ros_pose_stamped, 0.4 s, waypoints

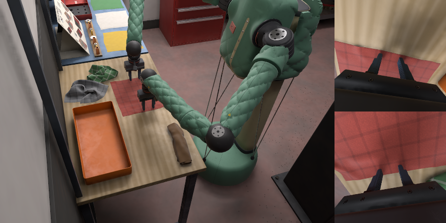R 672 -183 867, 0 0 -100, 100 5 0, 44. L 658 79 867, 0 0 -100, 100 5 0, 44. Base. Camera 967 1176 2011, -25 -65 -72, -95 31 5
right_pose: {position: {x: 0.6721, y: -0.1830, z: 0.8674}, orientation: {x: -0.689, y: -0.725, z: -0.001, w: 0.002}}
right_gripper: {position: 0.0439}
left_pose: {position: {x: 0.6585, y: 0.0790, z: 0.8667}, orientation: {x: -0.690, y: -0.724, z: -0.003, w: 0.001}}
left_gripper: {position: 0.0438}
base: {forward: 0.0000, left: 0.0000, turn_left: 0.000}

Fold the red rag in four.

right_pose: {position: {x: 0.6717, y: -0.1828, z: 0.8611}, orientation: {x: -0.689, y: -0.725, z: -0.001, w: 0.002}}
left_pose: {position: {x: 0.6580, y: 0.0788, z: 0.8603}, orientation: {x: -0.690, y: -0.724, z: -0.002, w: 0.001}}
